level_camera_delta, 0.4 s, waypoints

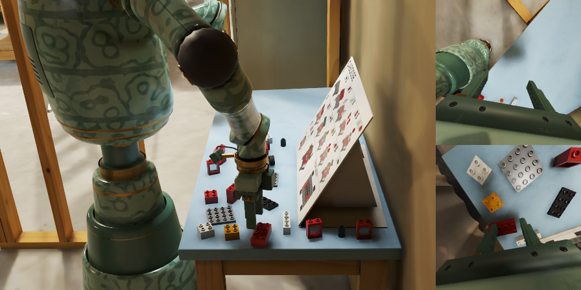R 30 655 1022, 0 100 1, 31 -1 95, 48. L -42 545 1658, 0 100 1, 92 0 40, 83. Base. Camera 1440, -3 42 91, 100 8 0

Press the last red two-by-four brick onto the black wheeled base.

R511497481500499500534 L500500500
